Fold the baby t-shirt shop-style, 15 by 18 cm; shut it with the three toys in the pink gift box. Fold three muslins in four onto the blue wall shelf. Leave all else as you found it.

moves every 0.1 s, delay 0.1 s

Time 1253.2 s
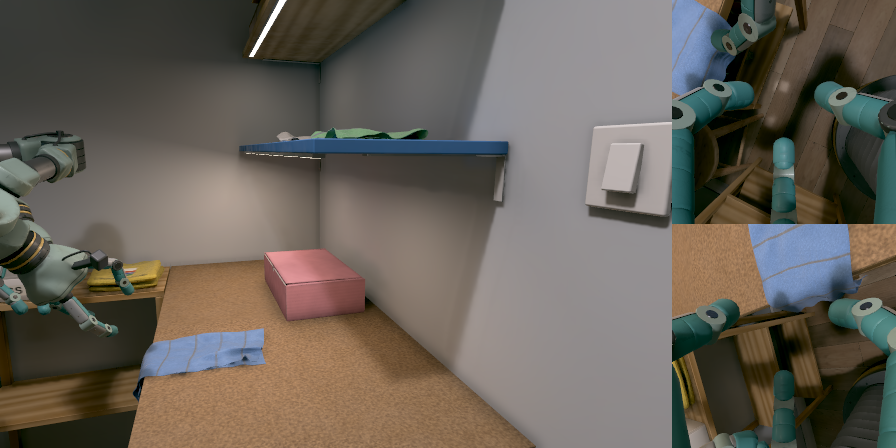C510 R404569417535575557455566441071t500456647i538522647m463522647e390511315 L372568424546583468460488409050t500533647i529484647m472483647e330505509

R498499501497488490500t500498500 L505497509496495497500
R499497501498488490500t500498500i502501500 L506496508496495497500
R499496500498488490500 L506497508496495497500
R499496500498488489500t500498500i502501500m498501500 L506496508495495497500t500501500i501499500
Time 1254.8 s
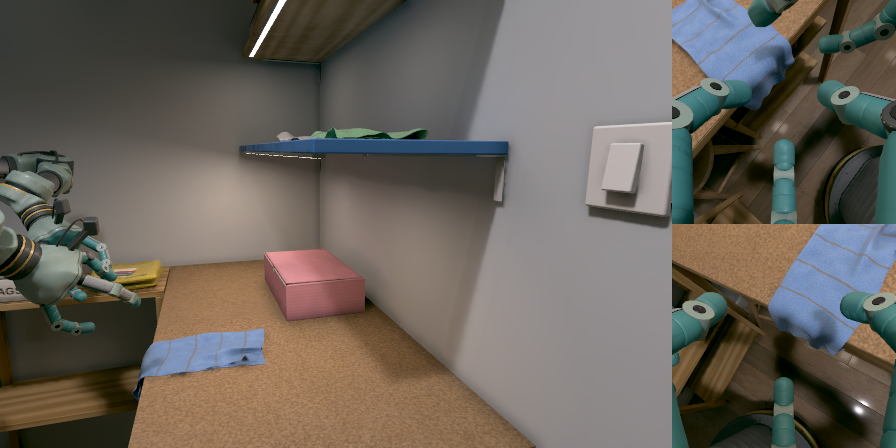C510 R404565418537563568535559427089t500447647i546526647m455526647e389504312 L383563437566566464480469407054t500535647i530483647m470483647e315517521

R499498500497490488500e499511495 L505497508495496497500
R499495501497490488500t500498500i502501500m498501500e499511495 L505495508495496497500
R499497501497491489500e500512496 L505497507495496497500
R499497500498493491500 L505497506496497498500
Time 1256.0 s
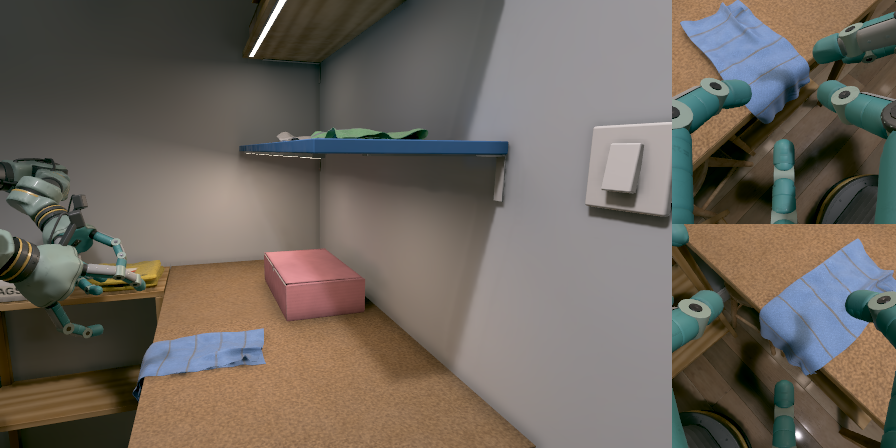C510 R404564419537557573564541435095t500445647i548528647m452528647e388512308 L388561442573557463486459410054t500535647i530483647m470483647e309522524

hold
hold
Le502495500
Le504489499
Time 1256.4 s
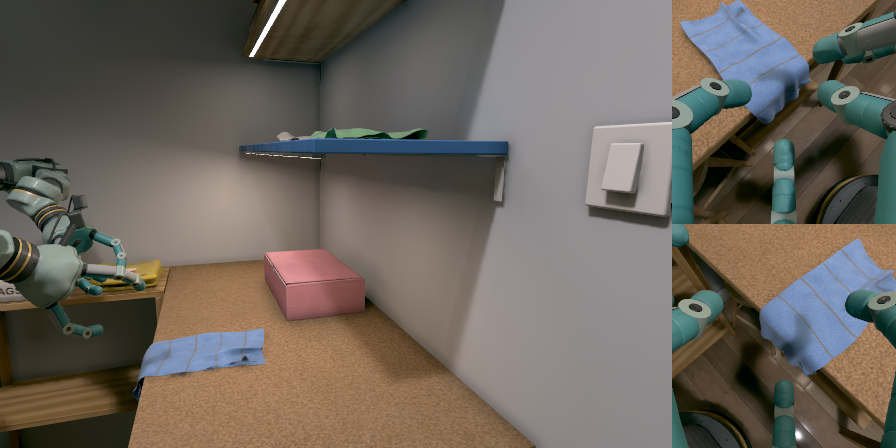C510 R404564419537557573564541435095t500445647i548528647m452528647e388511308 L388561442573558463486459410054t500535647i530483647m470483647e309522524

Le505484499
Le505480500
hold
hold
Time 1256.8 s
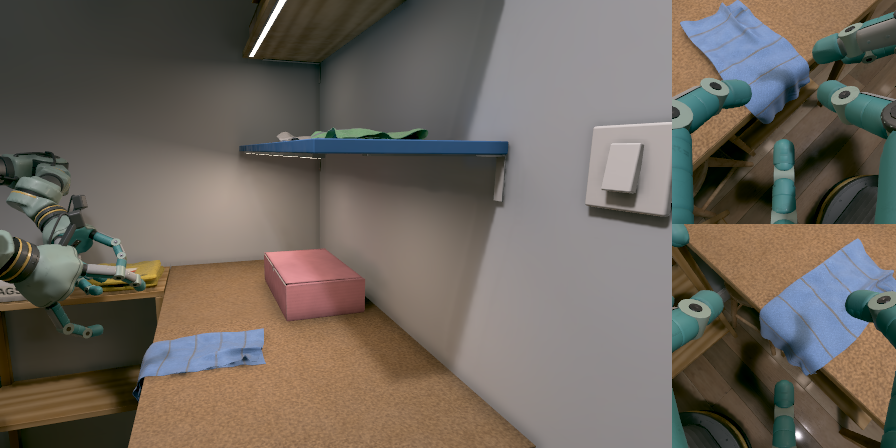C510 R404564419537557573564541435095t500445647i548528647m452528647e388511308 L388562442573558463486459410054t500535647i530483647m470483647e310516524

hold
hold
R499502499e500505500 L499502500e501501500
R499508499e500511501 L499508500e501509499
R499517499e500518501 L499516499e501516500
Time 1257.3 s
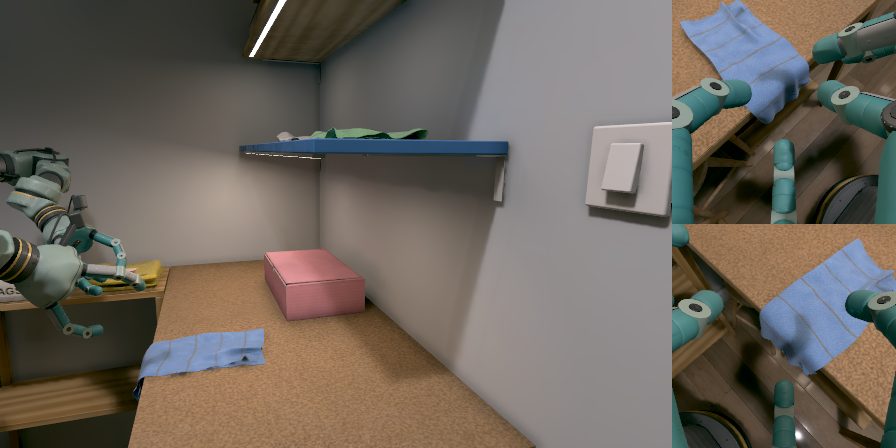C510 R404564419537557573564541435095t500445647i548528647m452528647e388512308 L388562442573557463486459410054t500535647i530483647m470483647e310515524

R499522500e500523501 L499522499e501522500
R499526500e500527501 L499526499e501526499
R499522500e500523501 L499523500e501524499
R499519500e500521501 L499519500e501521500
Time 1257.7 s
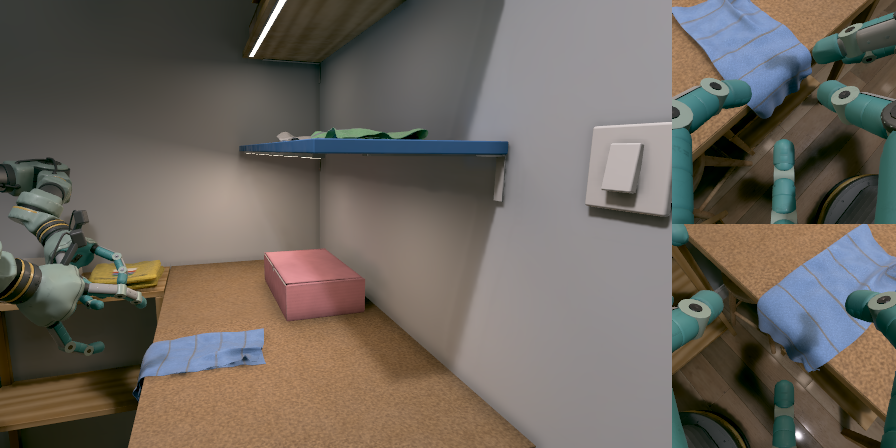C510 R404573419537557573564541435095t500445647i548528647m452528647e388520308 L388570442573558463486459410054t500535647i530483647m470483647e310522523

R498519499e500521501 L499519500e501521500
R499522499e500524501 L499522499e501524500
R499522499e500524501 L499523499e501525499
R499521500e500522501 L499521499e501522499
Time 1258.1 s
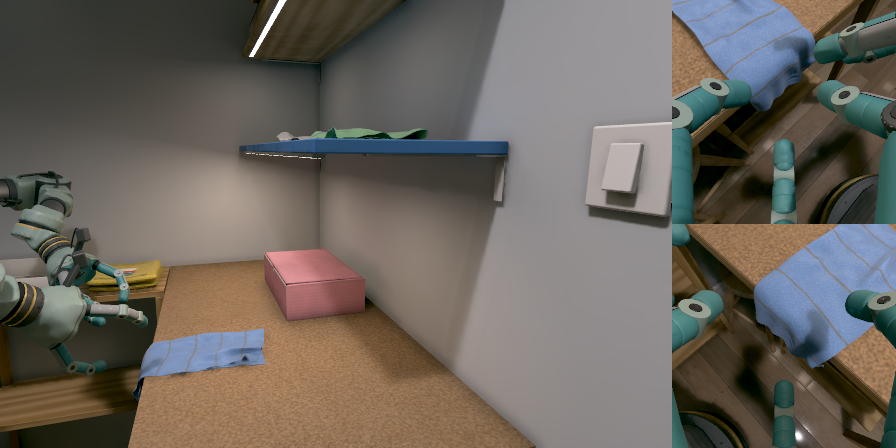C510 R404582419537557573564541435095t500445647i548528647m452528647e388531308 L388580442573558463486459410054t500535647i530483647m470483647e310534523

R499519500e500521501 L499519499e501520500
R499519500e500521501 L499519499e501520500
R499517499e500519501 L499517500e501519500
R499520499e500522501 L500520500e501522500
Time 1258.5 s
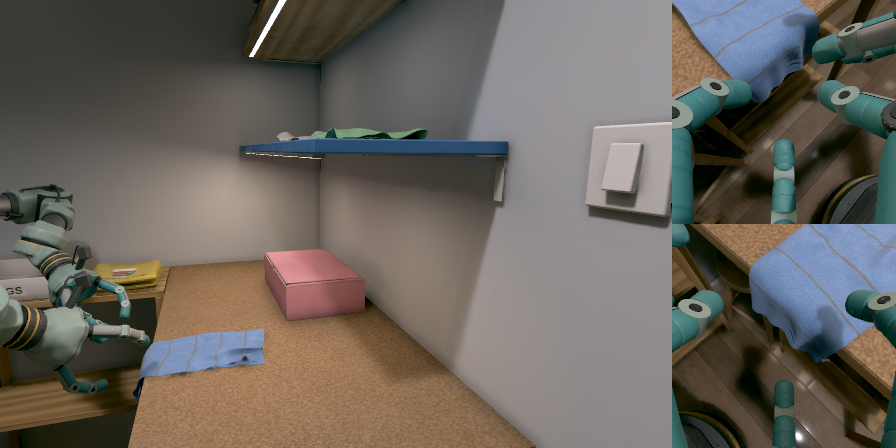C510 R404589419537557573564541435095t500445647i548528647m452528647e388537309 L388587442573558463486459410054t500535647i530483647m470483647e310539523

R499521499e500523501 L499521500e501523500
R499518500e500521501 L499518499e501521500
R500510500e500513501 L499510499e501514500
Re500507501 Le501505500
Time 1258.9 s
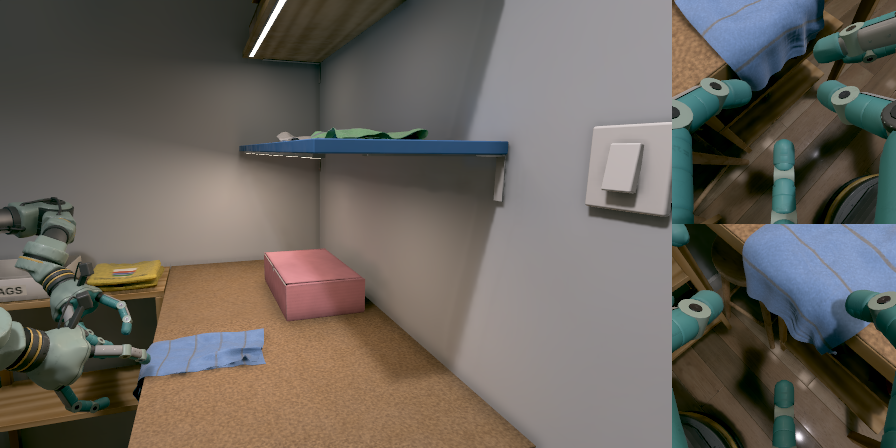C510 R404598419537557573564541435095t500445647i548528647m452528647e388546308 L388596442573558463486459410054t500535647i530483647m470483647e310549523

hold
hold
hold
hold
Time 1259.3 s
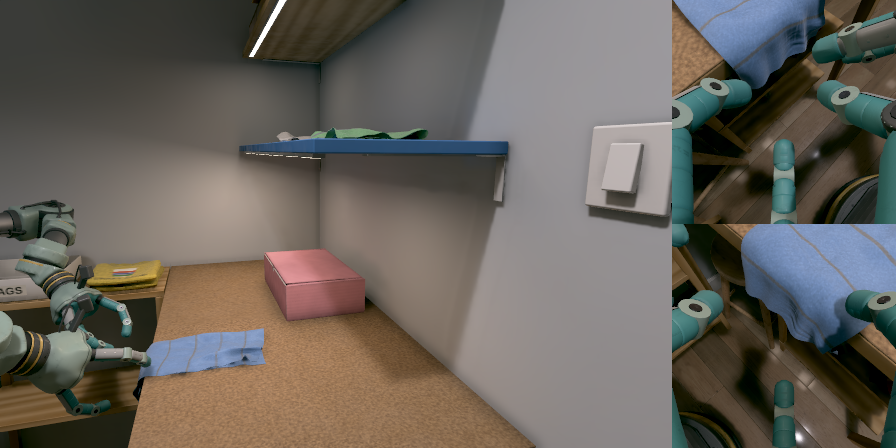C510 R404598419537557573564541435095t500445647i548528647m452528647e388547308 L388596442573558463486460410054t500535647i530483647m470483647e310549524

R499500500t500499500i501500500m499500500
hold
Rt500497500i502501500m498501500
R499500500 L499500500
Rt500497500i502502500m498502500 Lt500501500i501499500m499499500
R500501500t500497500i503502500m497502500 L499500501
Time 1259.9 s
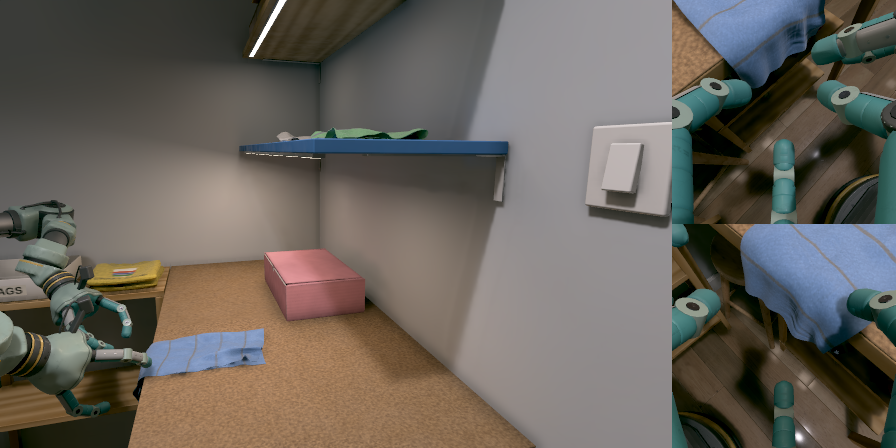C510 R404599419537557573564541435098t500442647i549528647m451528647e388547308 L388596442573558463486459410054t500535647i530483647m470483647e310549523

R501500501t500498500 L499499501
R501501502t500496500i504502500m496502500 L499499502i500500499m499500499
R502500502t500498500i502501500m498501500 L499499502i501500499
R502500502t500496500i504502500m496502500 L499499502
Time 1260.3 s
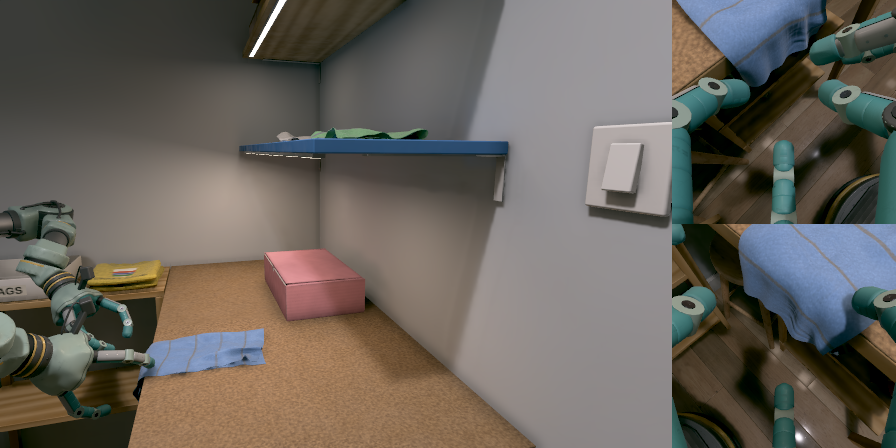C510 R405599420537557573564541435105t500439647i552530647m448530647e388547309 L388596442573558463486459410056t500536647i531482647m469482647e310549524

R503500502t500498500i502501500m498501500 L499499502
R504500503t500495500i504502500m495502500 L499500503
R504500503t500498499i502501499m498501499 L499500503t500501500i500499500
R504500503t500495499i505503499m495503499 L499500503499500500500
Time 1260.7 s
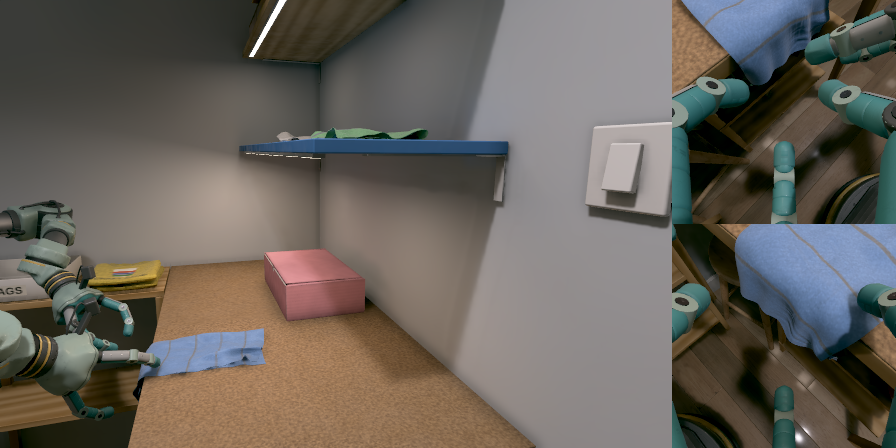C510 R406600421537557573564541435113t500435647i555532647m444532647e389548310 L388597443573558463486459410057t500536647i532482646m468482646e309549524

R505500503t500498500i502501500m498501500 L499499503t500501500i501499500m499499500
R506499504t500494500i505503500m495503500 L499500504
R508499505t500499500i501500500m499500500 L499500505t500501500
R510499506t500495500i505503500m496503500 L499500506
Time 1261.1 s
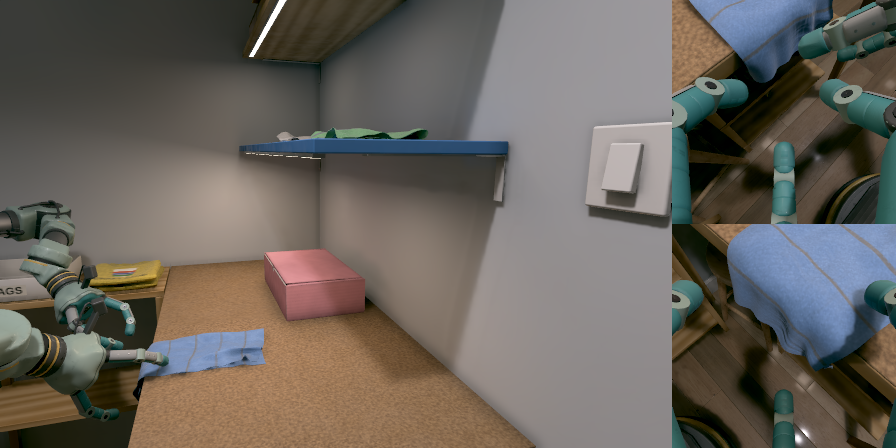C510 R408600422537557573564541435122t500431646i560534647m440534647e389548311 L388597445573557462486459410058t500537647i532481646m468481646e307549525

R512499507t500499500i501501500m499501500 L499500506
R512499507t500495500i504503500m496503500 L499500504
R512499507t500499500i501501500m499501500
R513499506t500497500i503501500m497501500e503495511 L499499500
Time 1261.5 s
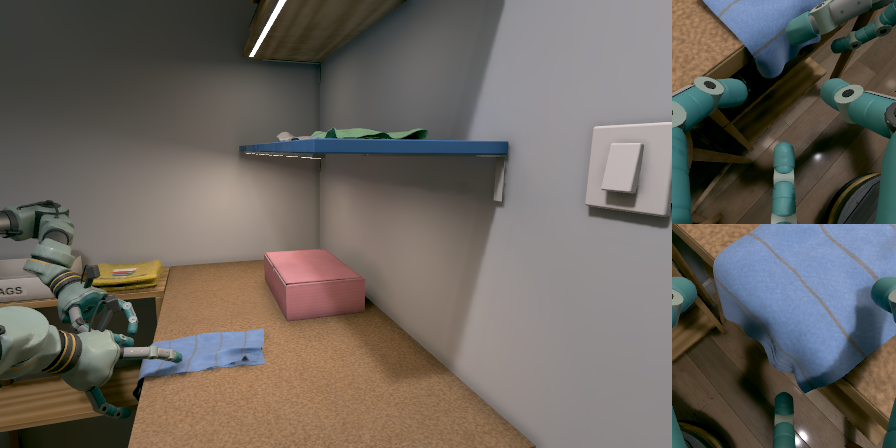C510 R413600425537557573564541435130t500427646i563537647m437537647e390547314 L388597447573557462486459410059t500538647i533481646m468481646e305549526

R514499506t500500501i501500500m499500500
R515499506
R514497507t500503500i498499500m502499500
R511497505t500505500i496498501m505498501
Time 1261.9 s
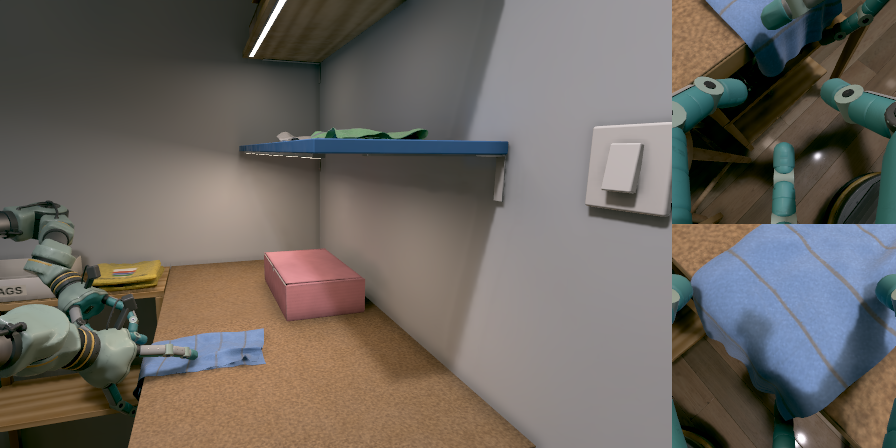C510 R418600427537557573564541435135t500425647i565538647m435538647e391546317 L387598448573557462486459410059t500538647i533481646m468481646e305549526

Rt500501500i499499500m501499500
R501498500t500501501i497498501m503498501
R499497499t500509501i486492502m513492502
Rt500503499i497498499m503498499
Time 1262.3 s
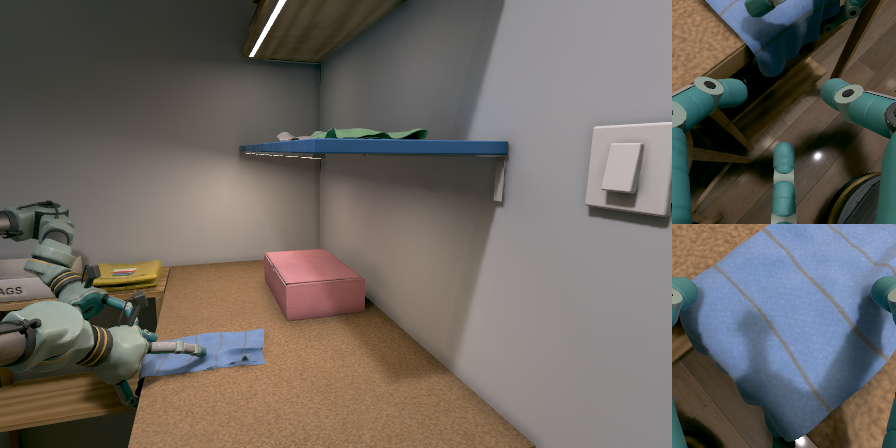C510 R421600429537557573564541435129t500428647i563536647m437536647e391545319 L388597448573557462486459410059t500538647i533481646m468481646e305549526

R499498498t500502499i499500499m501500499
R499498497t500500499i502501498m498501498
R498498497t500499500
Rt500505501i491495501m509495501
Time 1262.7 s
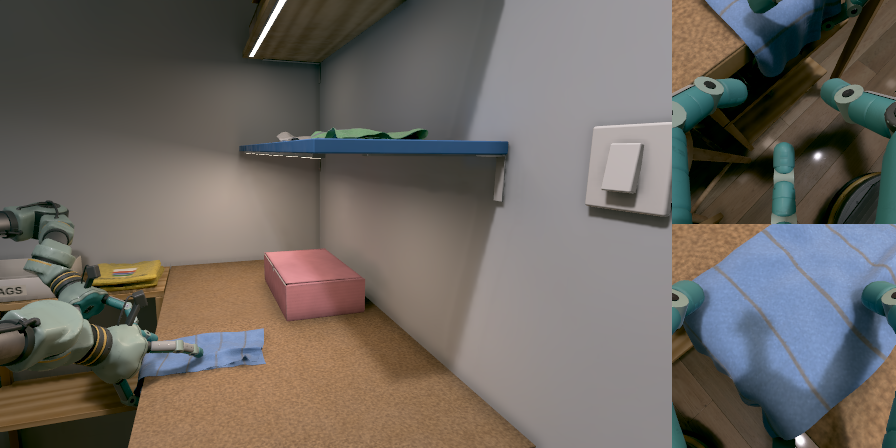C510 R421599428537557573564541435117t500433647i557533647m443533647e391544318 L387597447573557462486459410059t500538647i533481646m468481646e305549526

Rt500501500i500501500m500501500
Ri502501500m498501500
Rt500499499i503502499m496502499
hold
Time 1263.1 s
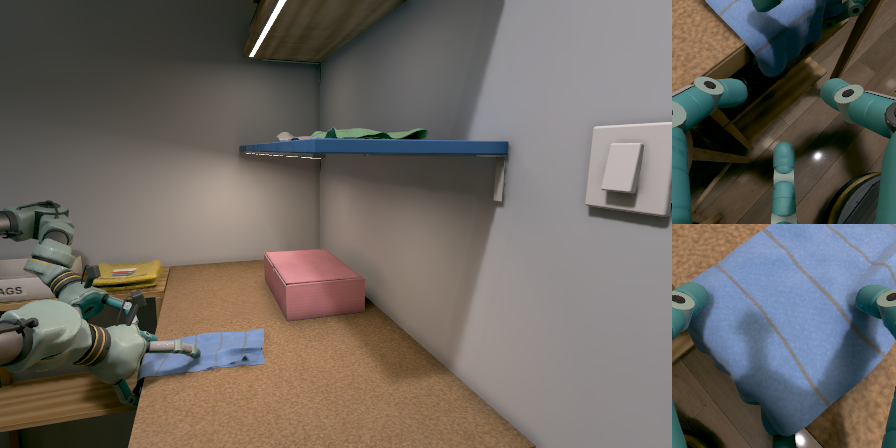C510 R421599428537557573564541435113t500435647i555532647m445532647e391544318 L387597447573557462486459410059t500538647i533481646m468481646e305549526

R499499498
hold
hold
hold
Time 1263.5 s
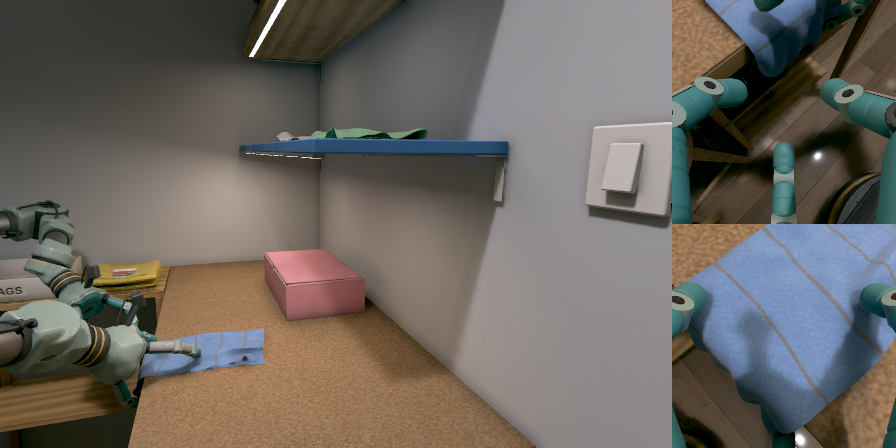C510 R421599428537557573564541435114t500435646i556533646m443533646e391544318 L387597447573557462486459410059t500538647i533481646m468481646e305549526

Rt500501500m501500500
hold
R499498499t500502500i499499500m502499500
R498498499
R498497498i498499500m502499500
R497497498t500508501i489494501m510494501
R497497497t500504500i495497500m505497500
R496498497t500503500
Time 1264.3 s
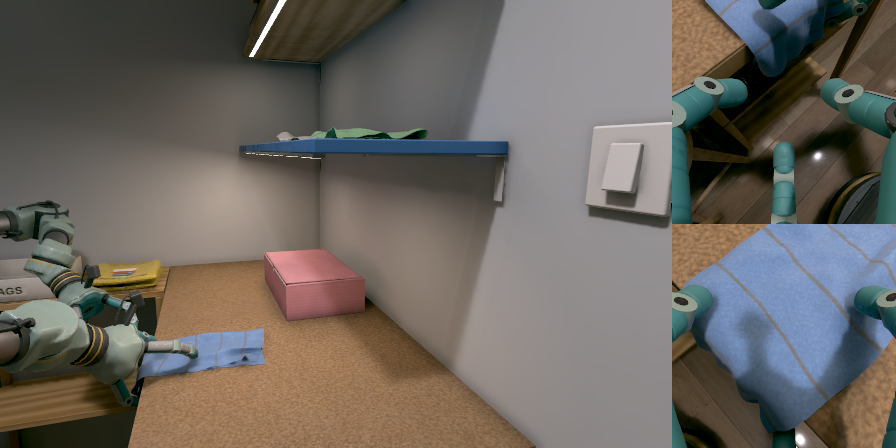C510 R421599427537557573564541435102t500440647i551529647m449530647e391544317 L387597447573557462486459410059t500538647i533481646m468481646e305549526

R496498497i499500500m501499500
R496498498t500501500
R496498498t500503500i497498500m503498500
R495498497t500505500
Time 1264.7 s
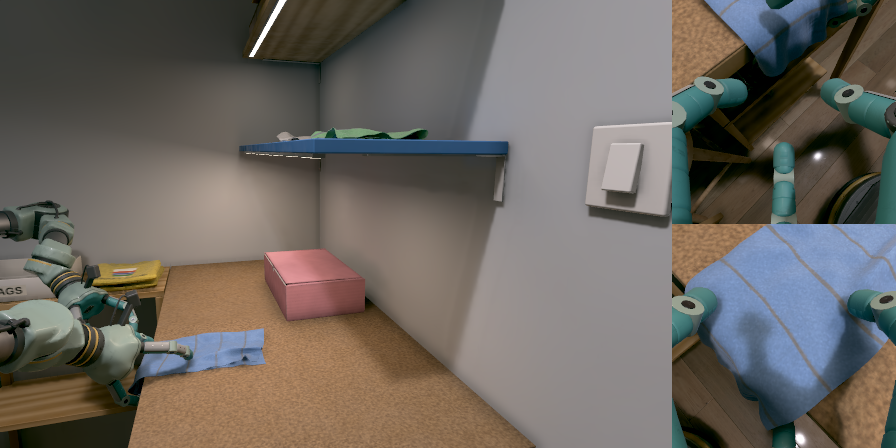C510 R419599426537557573564541435099t500441647i549529647m451528647e391544316 L387597447573557462486459410059t500538647i533481646m468481646e305549526

R495498497t500506500i493496500m507496500
R495498497t500501500i499499500m502499500
R495498497t500502500i497498500m504498500
R495498496t500502500i498499500
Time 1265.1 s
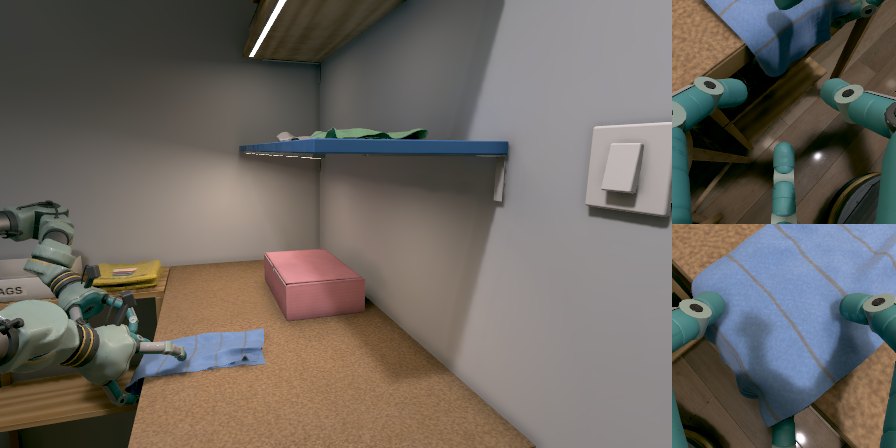C510 R418598426537557573564541435089t500446647i545526647m455526647e390544315 L387597447573557462486459410059t500538647i533481646m468481646e305549526

R494497496t500504500i496498500m504498500
R494497497t500505500
R495497497t500505500i496497500m504498500
R495498497t500505500i497498500m503498500
